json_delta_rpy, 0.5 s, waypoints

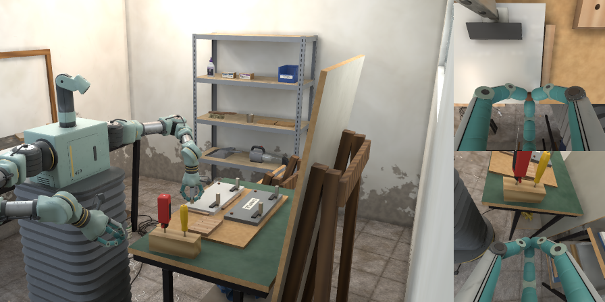R 456 -219 182, 23 71 -67, 92 -38 -9, 0, tips 0 -5 145, 5 7 148, -8 5 149. L 350 389 50, 0 0 -100, 54 -84 0, 9, tips 0 13 132, 11 -6 132, -11 -6 132. Base. Camera 1344 -1160 859, -44 85 -29, 88 47 1

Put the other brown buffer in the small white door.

{"right": {"position": {"x": 0.7, "y": -0.3, "z": -0.4}, "thumb": {"thumb_x": 0.0, "thumb_y": 0.3, "thumb_z": -0.3}, "index": {"index_x": -4.6, "index_y": -4.1, "index_z": -2.8}, "middle": {"middle_x": 6.9, "middle_y": -2.0, "middle_z": -3.1}}, "left": {"position": {"x": -10.8, "y": 10.4, "z": -7.4}, "rotation": {"roll": 0.2, "pitch": 0.2, "yaw": 0.0}, "grip": 0.00, "thumb": {"thumb_x": 0.0, "thumb_y": -1.7, "thumb_z": -1.1}, "index": {"index_x": -4.8, "index_y": 1.3, "index_z": -2.2}, "middle": {"middle_x": 4.3, "middle_y": 2.3, "middle_z": -2.9}}}
